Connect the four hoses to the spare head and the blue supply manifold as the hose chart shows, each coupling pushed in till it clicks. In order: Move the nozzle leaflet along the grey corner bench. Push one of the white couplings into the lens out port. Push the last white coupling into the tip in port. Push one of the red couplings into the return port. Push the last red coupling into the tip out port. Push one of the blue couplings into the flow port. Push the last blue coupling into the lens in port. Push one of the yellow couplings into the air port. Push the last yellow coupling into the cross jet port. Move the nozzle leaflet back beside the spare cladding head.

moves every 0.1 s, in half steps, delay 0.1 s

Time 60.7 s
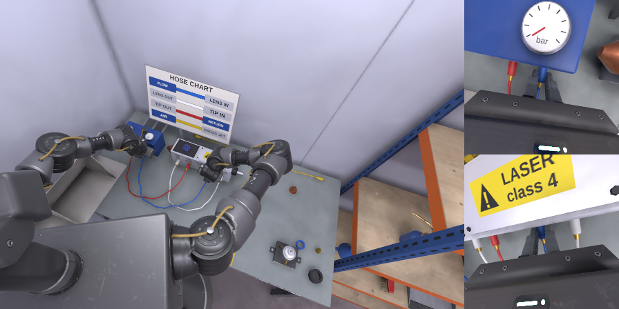C558 R496754381496591541593519468015e554658350 L413754409496591542593519468015e377658343

hold
R499498496500500500515 L498498494500500500515
L499498496
hold
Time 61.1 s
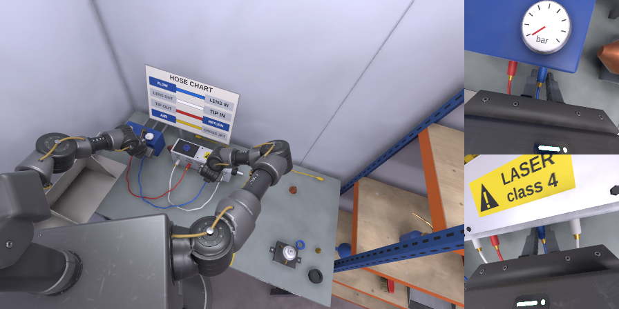C558 R496754381496591542593519468015e554658350 L413754408496591542593519468026e378658343

hold
hold
L500500500
R500490496 L500490496
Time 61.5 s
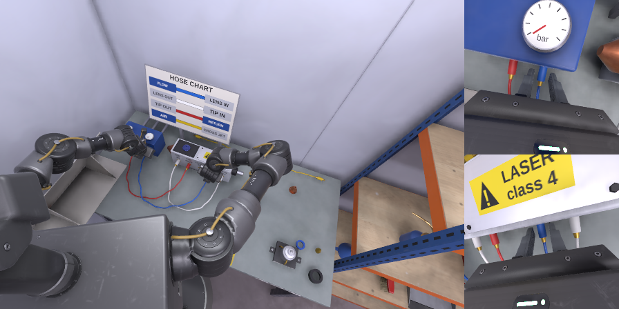C558 R496754381496591541593519468030e554658350 L413754408496591542593519468030e378658343

R502466484 L501468485498498501500
R517450472500506500500 L500446478498496501500
R553450460500516496500 L498432477499488498500
R588464451502524493500 L492430479499480496500
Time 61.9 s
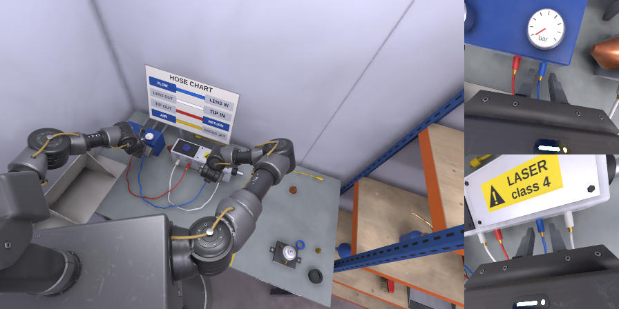C558 R497749378496591542593519467030e556655349 L413749406496591542593519469030e375654344

R610482451502528493500 L487430483499476496500
R618496455502530493500e565484447 L484430487499476496500
R622504460502532493500e563484441 L480428486501476497500
R620504462502530493503 L478432487500476496500
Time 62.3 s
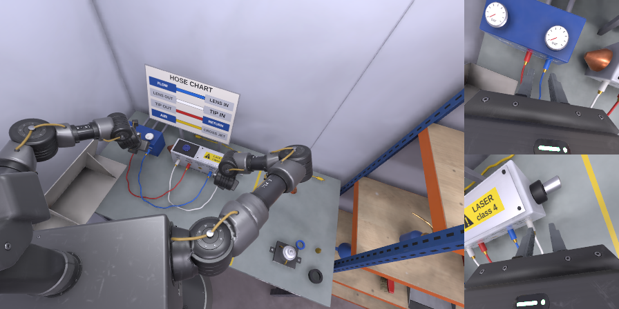C558 R517744369508590542586515451030e567650341 L411735403492591541597516483030e370645345

R621504464502530493500 L473430487500476496500
R622502466502530493500 L474432489499476496500e485450501
R623502468502530493500 L474430489501476497500e494434500
R625504469502530493500 L472430489501476497500e492424497
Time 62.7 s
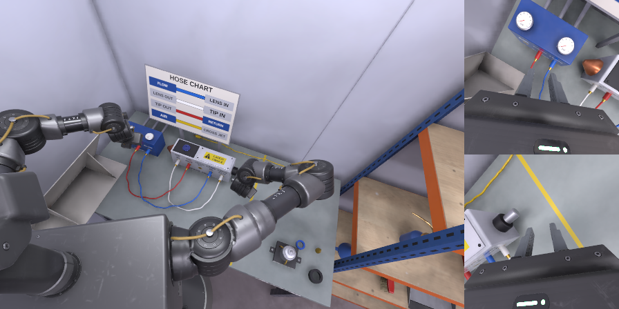C558 R541745362520589540574513434033e580648326 L406721400488591540599513499030e365636345

R622504472502528495500 L472434487500476496500e493422494
R624500476502528495503 L472432489500476496497e495426491
R624498478502530495500 L470432488500476496500e493426488
R623498480502530493504 L470432488501476497500e494430485
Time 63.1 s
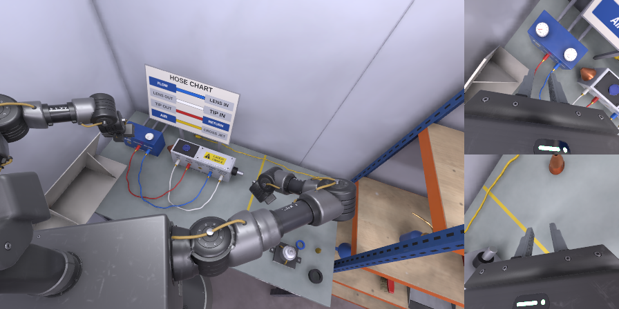C558 R569746356533588535558511419033e589644310 L400706398484591538598510518026e363621344

R621498481502528493500 L469432491501476497500e495428482
R622498483502528495500 L469434491501478497500e495432481
R623496487502528495500 L469434491501476497500e497428475
R624494489502528495500 L468434489501476497500e502426471
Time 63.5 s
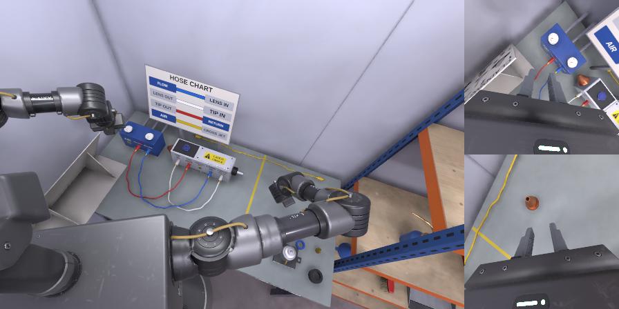C558 R593745353543586529541510409037e594641298 L394692396480591536594508534027e362607341

R623492491502528495500 L469434491501476497500e500432472
R624490493502528495500 L466434490501476497500e490446474
R621492496502528493500 L468436489503476497500e490450474
R618492500502528493500 L466438490503478497500e493446471
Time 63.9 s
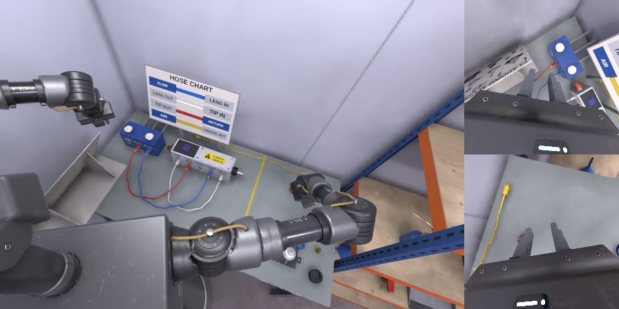C558 R618744351550584521523510403037e595639294 L388679393476591534587505549027e361594335

R608494503502526495500 L467442491503480497500e494452472
R596500504500522496500 L469456491501482497500
R571510505500516496500 L476476492501484497500
R543512505500510496500 L483494496500490500500
